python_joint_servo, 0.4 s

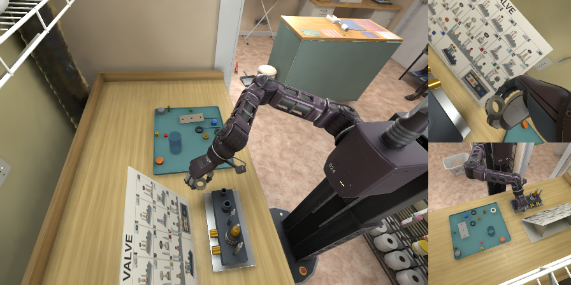R joints 102 29 -98 90 71 -65 55, 595 -40 133, 1 -1 -100, 98 22 0, 35, tips 13 15 104, 20 62 105, 5 63 105, -8 34 48, -18 34 43. Torso joints 751. Base. Camera 656 282 723, -17 -63 -76, -98 16 9
arm.servo_j([1.785, 0.499, -1.710, 1.576, 1.231, -1.128, 0.965])
arm.gripper.move(0.035)
arm.move_thumb(0.013, 0.015, 0.104)
arm.move_index(0.020, 0.062, 0.105)
arm.move_middle(0.005, 0.063, 0.105)
arm.move_ring(-0.008, 0.034, 0.048)
arm.move_little(-0.018, 0.034, 0.043)
torso.move(0.751)
base.move(0.000, 0.000, 0.000)

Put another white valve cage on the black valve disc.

arm.servo_j([1.845, 0.357, -1.633, 1.583, 1.350, -1.156, 0.865])
arm.gripper.move(0.021)
arm.move_thumb(0.013, 0.026, 0.102)
arm.move_index(0.020, 0.056, 0.104)
arm.move_middle(0.005, 0.057, 0.104)
arm.move_ring(-0.008, 0.035, 0.047)
